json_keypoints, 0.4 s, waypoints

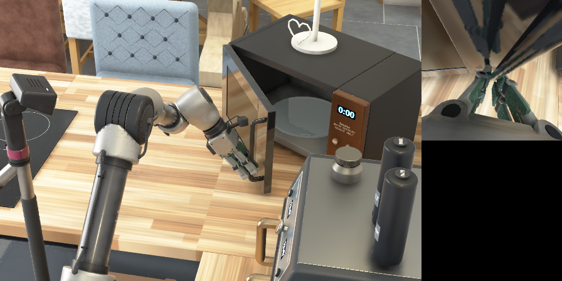R 520 566 91, 58 5 -81, 9 -100 1, 13. Camera 721 -1000 1249, -16 81 -56, 98 19 0
{"arm": {"points": [449.3, 560.7, 188.5, 518.1, 582.6, 91.2, 521.0, 549.7, 91.4]}}

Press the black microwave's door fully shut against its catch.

{"arm": {"points": [448.2, 560.7, 188.3, 517.9, 576.2, 91.4, 519.8, 556.3, 91.5]}}
